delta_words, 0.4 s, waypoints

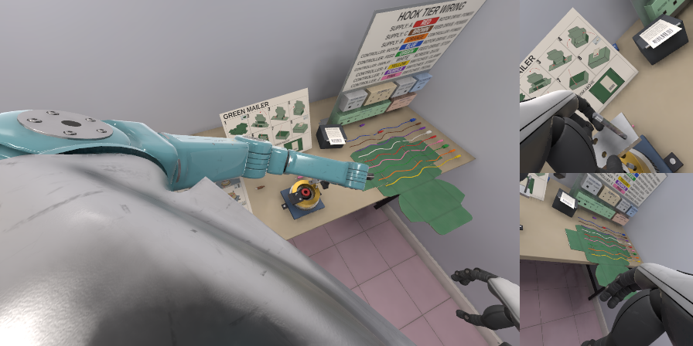R 457 477 -31, 0 100 0, 48 0 88, 57, tips 15 10 124, 24 82 125, 7 83 125. L 228 595 342, 0 100 0, 34 0 -94, 24, tips 17 -20 107, 17 -74 108, 6 -45 63. Base. Head 39 58. Camera 730, 0 85 53, 100 0 0

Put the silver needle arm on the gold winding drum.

R right 0 close 1t500499500i500500500m500500500 L right 6 down 17 near 4 tipright 1 close 15t501484494i502516494m500500501
